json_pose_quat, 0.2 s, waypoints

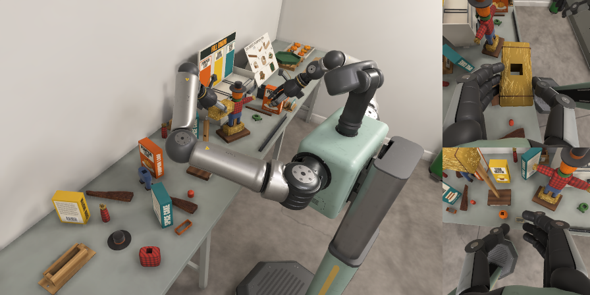R 451 -231 382, 56 26 -79, 36 -93 -5, 22, tips 0 -21 145, 23 19 146, 0 19 146, -23 19 146. L 579 1 393, -5 -69 -72, -100 0 6, 49, tips 0 34 145, 23 -29 146, 0 -33 147, -23 -32 147. Base. Camera -140 863 1095, 48 -61 -63, -75 -66 6
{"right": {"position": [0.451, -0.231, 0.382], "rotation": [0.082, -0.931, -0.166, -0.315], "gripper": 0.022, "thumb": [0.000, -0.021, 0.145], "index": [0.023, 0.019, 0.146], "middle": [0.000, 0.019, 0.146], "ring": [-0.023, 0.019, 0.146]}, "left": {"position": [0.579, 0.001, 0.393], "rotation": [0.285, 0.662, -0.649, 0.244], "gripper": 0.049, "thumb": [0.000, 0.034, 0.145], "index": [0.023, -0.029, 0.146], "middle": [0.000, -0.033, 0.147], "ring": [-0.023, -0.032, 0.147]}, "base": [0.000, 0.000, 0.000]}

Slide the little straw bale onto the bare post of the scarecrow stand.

{"right": {"position": [0.450, -0.231, 0.383], "rotation": [0.081, -0.931, -0.167, -0.315], "gripper": 0.023}, "left": {"gripper": 0.034, "thumb": [0.000, 0.014, 0.140], "index": [0.023, -0.022, 0.145], "middle": [0.000, -0.019, 0.144], "ring": [-0.023, -0.019, 0.144]}, "base": [-0.010, -0.017, 0.091]}
